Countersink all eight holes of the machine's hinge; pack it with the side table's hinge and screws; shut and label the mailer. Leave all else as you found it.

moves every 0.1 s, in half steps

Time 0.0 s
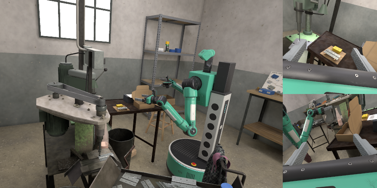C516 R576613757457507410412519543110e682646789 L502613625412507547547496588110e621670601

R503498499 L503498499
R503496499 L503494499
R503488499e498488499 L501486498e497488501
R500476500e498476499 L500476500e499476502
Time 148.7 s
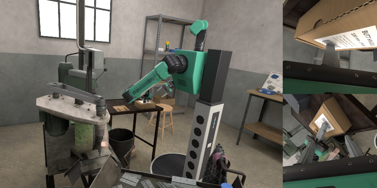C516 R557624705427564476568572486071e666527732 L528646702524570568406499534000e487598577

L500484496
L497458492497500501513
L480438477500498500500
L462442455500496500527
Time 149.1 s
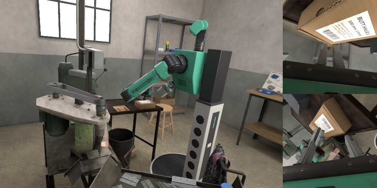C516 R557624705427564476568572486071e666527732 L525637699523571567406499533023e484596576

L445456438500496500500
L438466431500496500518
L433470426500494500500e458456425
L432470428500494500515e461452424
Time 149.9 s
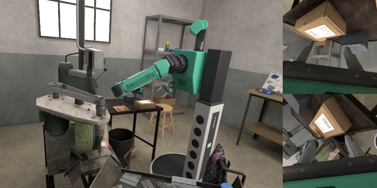C516 R557624705427564476568572486071e666527732 L501625672518571569403499526071e470580546

L486492482
L496496494
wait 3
L501498498
hold
L499498497
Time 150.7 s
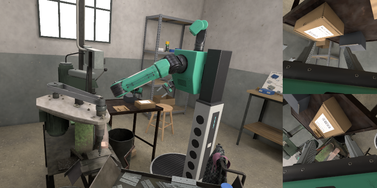C516 R556624705427564476568572486071e666527732 L499625671518571568403499526071e469578544

hold
hold
hold
hold
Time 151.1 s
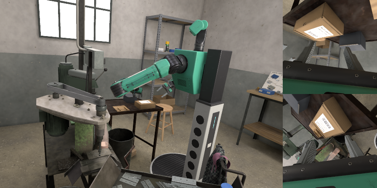C516 R556624705427564476568572486071e666527732 L499625671518571568403499526071e469578543

hold
hold
hold
hold
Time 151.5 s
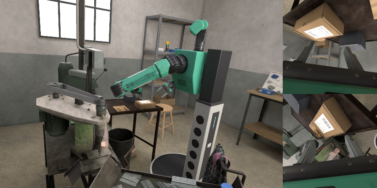C516 R557624705427564476568572486071e666527732 L499625671518571568403499526071e469578543

done
